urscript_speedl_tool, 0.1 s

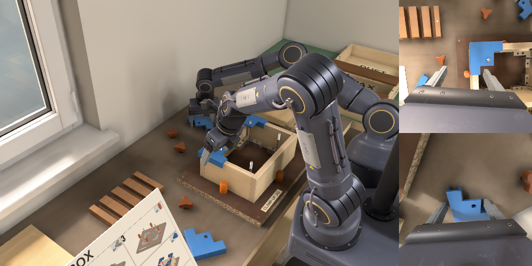R 21 898 1265, -2 98 21, -99 1 -14, 87. L 52 748 894, -23 95 23, 70 0 71, 87. Base. Camera 908, 0 60 80, 100 -1 0

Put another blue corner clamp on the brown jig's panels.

speedl(in_tool([0.000, 0.000, 0.000, 0.00, 0.00, 0.00]), a=5) # right
rq_move(129) # right
speedl(in_tool([-0.138, -0.166, 0.047, -0.14, -0.26, 0.47]), a=5) # left
rq_move(53) # left
set_base([0.000, 0.000, 0.00])
